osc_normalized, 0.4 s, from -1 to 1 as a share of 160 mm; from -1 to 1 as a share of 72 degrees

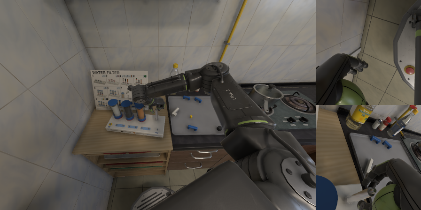R 498 -206 969, -1 -1 -100, 36 -93 1, 28, tips 15 26 124, 24 69 126, 6 68 125, -10 40 65, -21 39 59. L 28 257 495, -76 -24 -61, -39 -59 71, 96, tips 15 12 123, 21 -106 124, 4 -106 125, -13 -107 122, -28 -104 102. Base. Head -25 45. Camera 97 -34 1450, 64 -30 -71, -42 -91 0

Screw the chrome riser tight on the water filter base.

[-0.007, 0.004, 0.000, 0.003, 0.013, 0.361, 0.41, 0.000, 0.000, 0.000, 0.000, 0.000, 0.000, 0.000, 0.000, 0.000, 0.000, -0.002, 0.007, 0.000, 0.000, 0.000, 0.000, 0.000, 0.000, 0.000, 0.000, 0.000, -1.00, 0.000, 0.000, 0.000, 0.000, 0.000, 0.000, 0.000, 0.000, 0.000, 0.000, 0.000, 0.000, 0.000, 0.000, 0.000, 0.000, 0.000, 0.000, 0.000, 0.000]
